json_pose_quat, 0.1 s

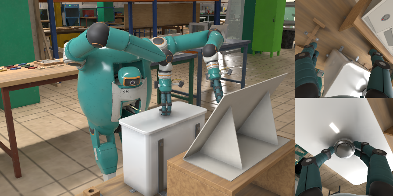R 375 39 326, 0 0 -100, 89 -45 0, 44, tips 0 -31 145, 12 30 146, -12 31 146. L 448 303 347, 42 -7 -91, 63 -69 34, 126, tips 0 75 145, 12 -74 147, -12 -74 147. Base. Camera 1429 -711 774, -81 51 -29, 53 85 -2
{"right": {"position": [0.375, 0.039, 0.326], "rotation": [0.002, -0.852, -0.524, 0.000], "gripper": 0.044, "thumb": [0.000, -0.031, 0.145], "index": [0.012, 0.030, 0.146], "middle": [-0.012, 0.031, 0.146]}, "left": {"position": [0.448, 0.303, 0.347], "rotation": [0.114, 0.901, 0.375, 0.184], "gripper": 0.126, "thumb": [0.000, 0.075, 0.145], "index": [0.012, -0.074, 0.147], "middle": [-0.012, -0.074, 0.147]}, "base": [0.000, 0.000, 0.000]}

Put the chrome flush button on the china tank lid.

{"right": {"position": [0.375, 0.039, 0.324], "rotation": [0.002, -0.950, -0.311, -0.001], "gripper": 0.030, "thumb": [0.000, -0.012, 0.139], "index": [0.012, 0.015, 0.142], "middle": [-0.012, 0.015, 0.143]}}
